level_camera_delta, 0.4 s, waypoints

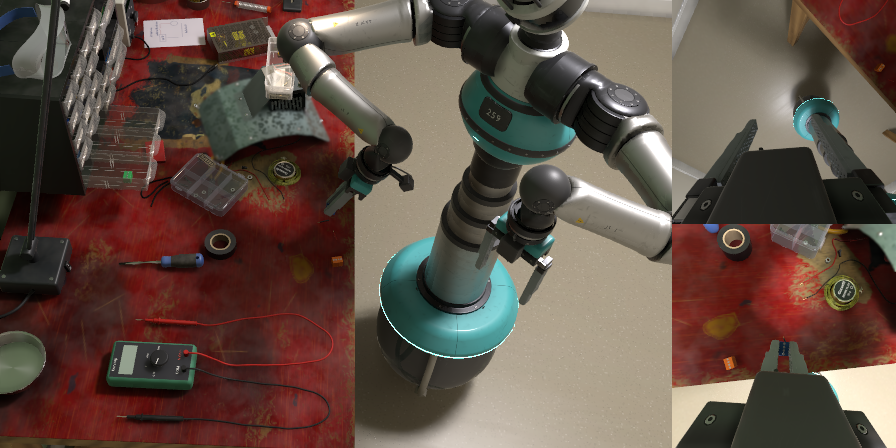R 87 1211 982, -42 90 9, 19 0 98, 14. L 354 1028 697, 0 100 0, -70 -1 72, 80. Camera 1274, 6 79 61, 100 -8 0

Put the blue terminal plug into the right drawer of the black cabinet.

R372445561500493500486 L500500500
